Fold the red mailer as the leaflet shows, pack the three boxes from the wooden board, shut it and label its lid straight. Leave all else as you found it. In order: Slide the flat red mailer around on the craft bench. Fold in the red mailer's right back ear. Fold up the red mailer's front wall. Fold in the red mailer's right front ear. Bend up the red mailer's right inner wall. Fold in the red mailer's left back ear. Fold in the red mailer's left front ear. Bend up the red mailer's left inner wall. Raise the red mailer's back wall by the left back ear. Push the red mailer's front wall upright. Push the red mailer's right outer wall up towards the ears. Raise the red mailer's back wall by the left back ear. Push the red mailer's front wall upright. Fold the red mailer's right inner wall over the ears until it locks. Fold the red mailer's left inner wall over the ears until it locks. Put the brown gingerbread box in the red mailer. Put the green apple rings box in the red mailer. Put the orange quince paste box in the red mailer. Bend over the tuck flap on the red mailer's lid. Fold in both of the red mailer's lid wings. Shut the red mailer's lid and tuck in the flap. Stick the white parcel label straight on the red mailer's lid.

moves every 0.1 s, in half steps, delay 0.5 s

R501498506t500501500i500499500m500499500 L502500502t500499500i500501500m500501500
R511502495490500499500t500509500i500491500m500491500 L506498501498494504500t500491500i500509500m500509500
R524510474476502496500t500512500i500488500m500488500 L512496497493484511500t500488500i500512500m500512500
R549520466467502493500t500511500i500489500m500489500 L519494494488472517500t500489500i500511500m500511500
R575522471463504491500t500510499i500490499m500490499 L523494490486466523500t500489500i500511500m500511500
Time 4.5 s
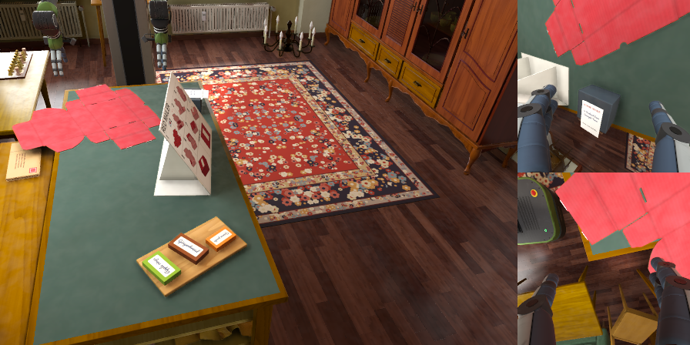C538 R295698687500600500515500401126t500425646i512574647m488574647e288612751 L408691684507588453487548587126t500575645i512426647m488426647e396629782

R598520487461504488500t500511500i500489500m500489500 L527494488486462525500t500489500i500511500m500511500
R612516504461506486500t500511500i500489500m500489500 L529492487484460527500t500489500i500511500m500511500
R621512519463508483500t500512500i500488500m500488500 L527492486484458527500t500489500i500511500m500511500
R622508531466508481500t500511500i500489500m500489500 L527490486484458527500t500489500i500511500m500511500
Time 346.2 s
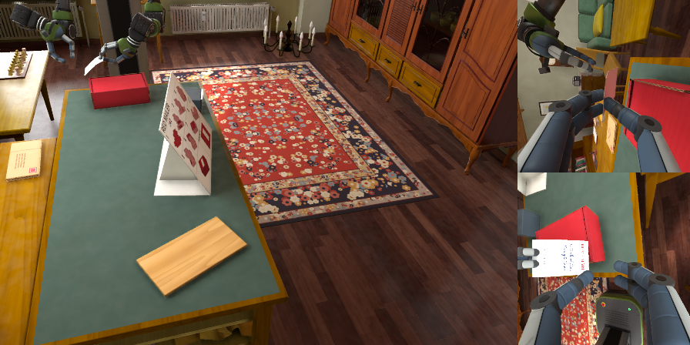C538 R300690690546586476412540474028t500477645i512522647m488522647e270689776 L340688693411536473534593512000t500507644i512494646m488495647e383681790

R535510467498498500500 L510498505501448492500
R541508470498496502500 L508498505501448492500
R545508474 L508498503499448494500
R548508476500496500500 L508500503498450496500
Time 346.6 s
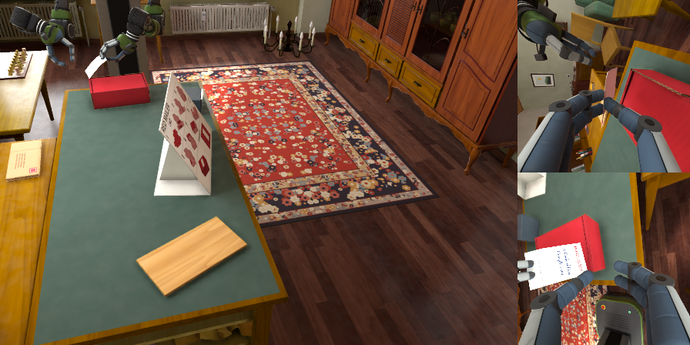C538 R303691685546586476412540474028t500477645i512522647m488522647e270687772 L342687693422541453534591522000t500507644i512494646m488495646e381685796

R548508476 L508500503496452496500
R548508478500496500500 L508502503494452497500
R548508478 L506504503494452497500
R550508478 L506506503492452497500
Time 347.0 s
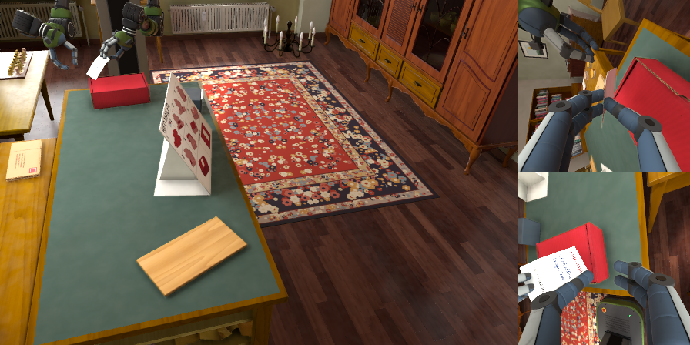C538 R308692679546585476412540473028t500477645i512522647m488522647e272685768 L343687693440544433530590532000t500507644i512494646m488495646e378688801

R548508478500498500500 L508508503492450497500
R550508478500496500500 L506508501490448499500
R548508478 L506508501488448499500
R546508480498496500500 L506508501488450501500
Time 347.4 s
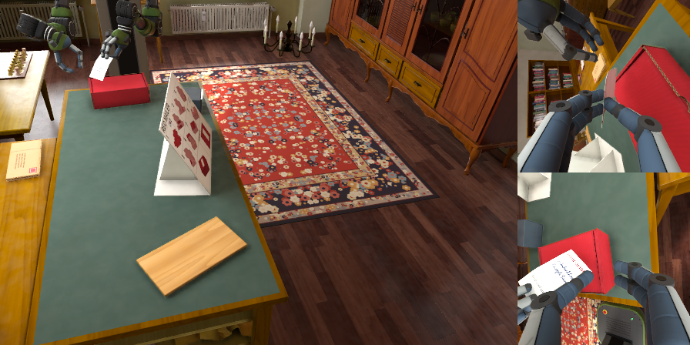C538 R316693674547586478413540471028t500477645i512522647m488522647e276681763 L344687692464544418522590539000t500507644i512494646m488495646e374691807

R542506482 L506510501488450501500
R540506484 L508510501486450501500
R538506483500498502500 L506510501486450501500
R535506485 L506508501486454501500
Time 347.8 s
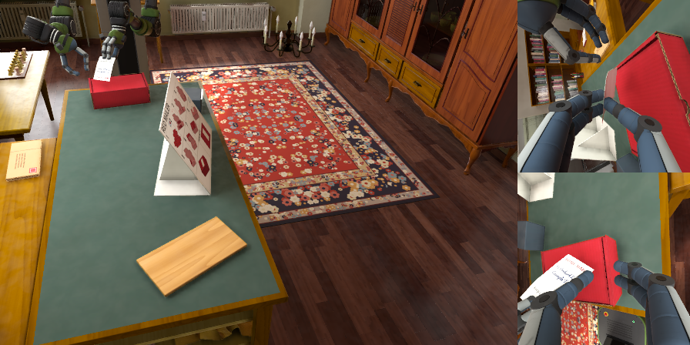C538 R323695670547586479413540470028t500477645i512522647m488522647e279678760 L346687692488541410512591540000t500507644i512494646m488495646e371692810

R534506485500496500500 L506508501486458501500
R525504490 L504506500490470501500
hold
R508500501
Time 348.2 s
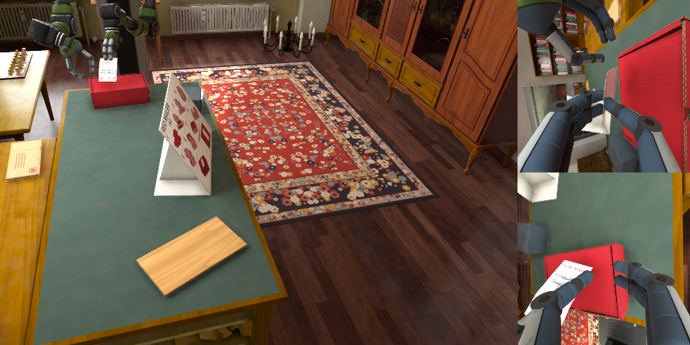C538 R329696667547585479414540468028t500477645i512522647m488522647e281676758 L347689691510536407503593536000t500507644i512494646m488495646e368692811

hold
hold
hold
hold
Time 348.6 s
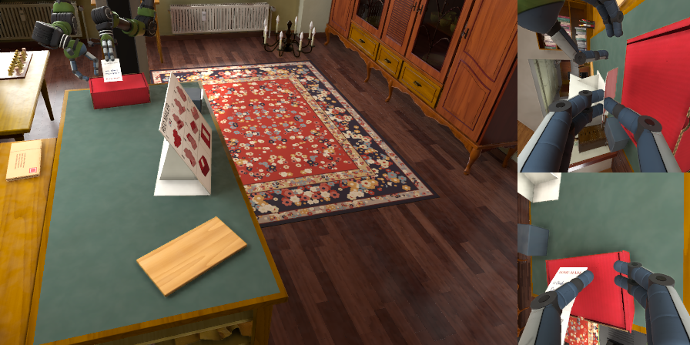C538 R334697664548586480414540467028t500477645i512522647m488522647e284673755 L348690691533528410495596528000t500507644i512494646m488495646e365692811

hold
L504502502
L506502503
Lt500488495
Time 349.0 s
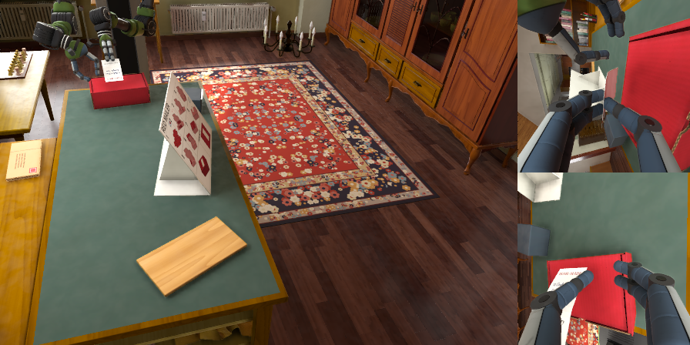C538 R335697664548586480415540466028t500477645i512522647m488522647e284673754 L348690691534528410494596528000t500507644i512494646m488495646e365692811

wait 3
L502522500t500490496i500511495m500513493
L502540500500500502500t500492497i500510495m500512494
L502552500t500493497i500509495m500511494
L502548502502500502500i500508496m500511495
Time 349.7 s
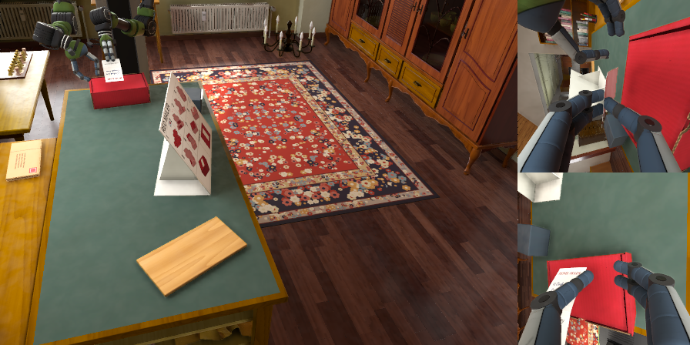C538 R335697664548586480415540467028t500477645i512522647m488522647e284673754 L348690691534528410494596528000t500507644i512494646m488495646e365692811

L501540506508500505500t500493498m500510495
L499534512516500505500t500494498i500507497
L499530514523500508500
R506500505 L499528514527500511500
R529504513 L499528510527500511500m500509495
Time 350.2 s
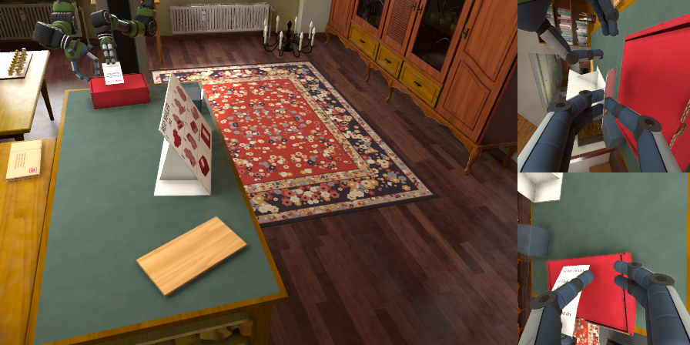C538 R335697664548586480415540467028t500477645i512522647m488522647e284673755 L348695691534528410493596528000t500507645i512494645m488496646e366692813

R556506523 L501528508525500510500
R585510534 L502520504519500508500
R603510540
R608512544
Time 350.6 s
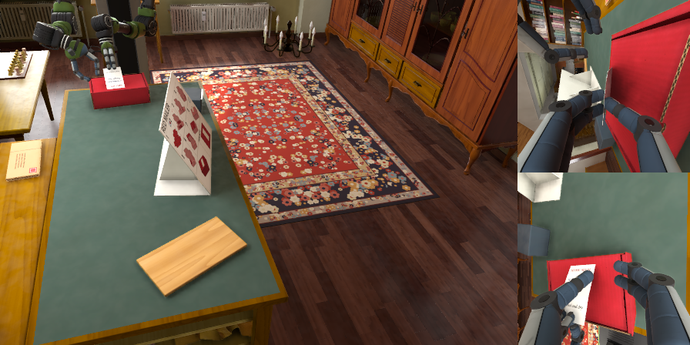C538 R335697664548586480415540467028t500477645i512522647m488522647e284673755 L348700692533535412491594534000t500508645i512494646m488496646e366692812

R603518542
R577530533
R548542520
R523546510
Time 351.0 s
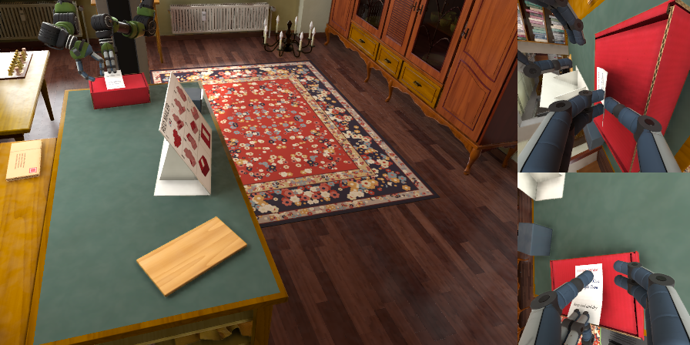C538 R341697667548586480415540467028t500477645i512522647m488522647e286674756 L348704693531548418487588546000t500508645i512494646m488495646e365691809

R508542505
R500538502
R498534502
R498526502
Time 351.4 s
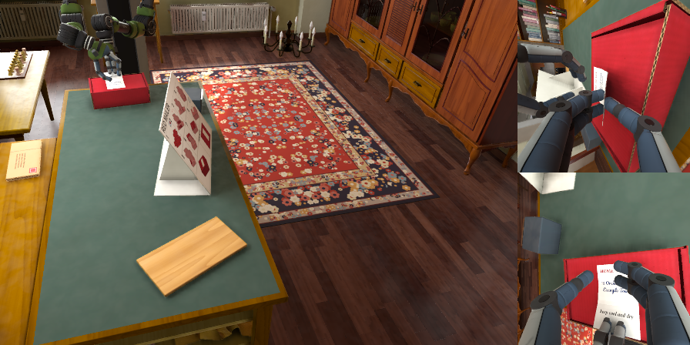C538 R358700673548586480415540466028t500477645i512522647m488522647e294676760 L348705693531550419486586548000t500508645i512494646m488495646e365690808

Rm500504502
Rm500507503
Rm500510504
Rm500512504 Lm500508496
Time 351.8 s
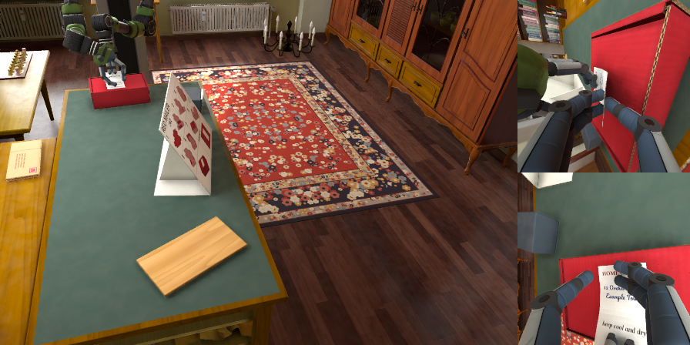C538 R359706673548585480415540467028t500477645i512522647m488521646e294676761 L348705693531550419486586548000t500508645i512494646m488495646e365690808

Rm500514505
Rm500515505 Lt500495498i500505497m500506497
Rm500517506 Lt500498499i500502499m500502499
Rm500518506 Lt500501500i500499500m500499500
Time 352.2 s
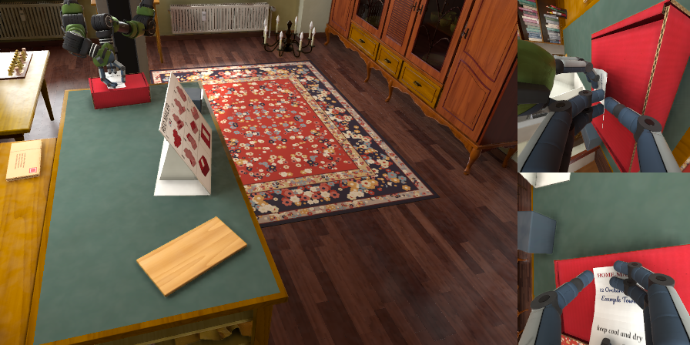C538 R359708673548585480415540466025t500477645i512522647m488515644e293676761 L348705693531550419486586548000t500508645i512494646m488496646e365690808

Rm500519506 Lt500503500i500498500m500498500
Rm500521506 Lt500504500i500497500m500497500
Rm500522506 Lt500505500i500495500m500496500
Rm500523506 Lt500509500i500492500m500490500
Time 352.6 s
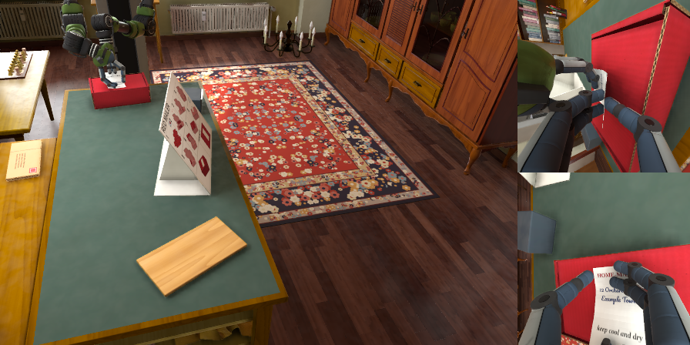C538 R359707673548586480414540466025t500477645i512522647m488515644e293676761 L348705693531550419486586548000t500508645i512494646m488495646e365690808

Rm500524506 Lt500509500
Rm500526506 Lt500508500i500495501
Rm500527506 Lt500506500
Rm500528506 Lt500503500
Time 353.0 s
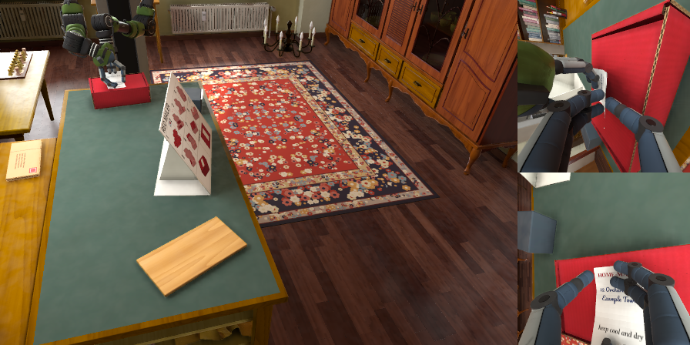C538 R359707673548586480415540466025t500477645i512522647m488516644e293676761 L348705693531550419486586548002t500511645i512491646m488493646e365690807

Rm500529506 Li500499500
Rm500530505 L502502502t500499500m500499500
Rm500531505 Lt500498500
Rm500532505
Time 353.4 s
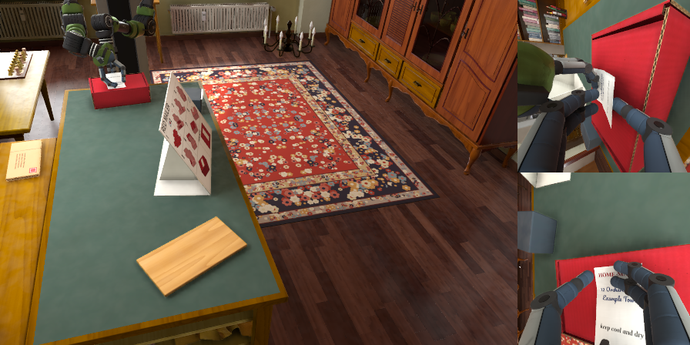C538 R359707673548585480415540466025t500477645i512522647m488516645e294676761 L347705693531550419486586548019t500521645i512484646m488484646e365690807

Rm500533505 Lt500498500
Rm500534505 Lt500498500
Lt500497500
Rm500535504
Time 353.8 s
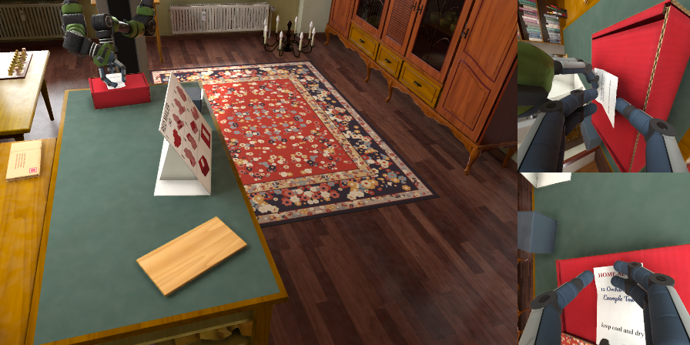C538 R359707673548585480415540466026t500477645i512522647m488517645e294676761 L348705693531550419486587548022t500522645i512483647m488484646e365690807

Rm500536504
Rm500537504
hold
Rm500537503
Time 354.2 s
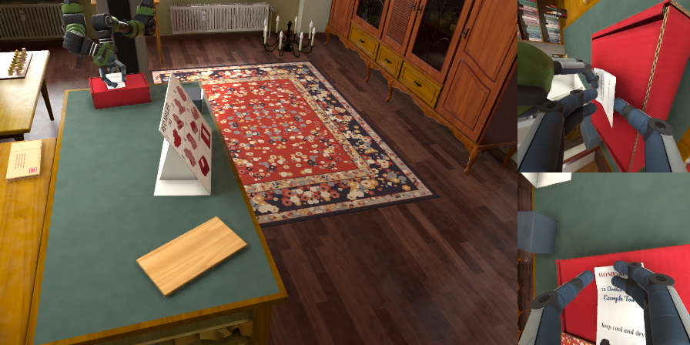C538 R359707673548585480415540466026t500477645i512522647m488518646e294676761 L348705693531550419486586548020t500520645i512483647m488483646e365690807

Rm500538503
L502504500
Rm500538503
hold
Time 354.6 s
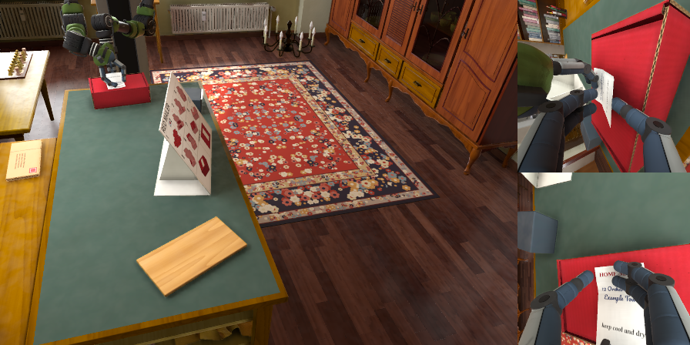C538 R359707673548585480415540466027t500477645i512522647m488519646e294676761 L348705693531550419486586548018t500518645i512483647m488483646e365690807

hold
Rm500538503 L502502502
L502502504
L499500508
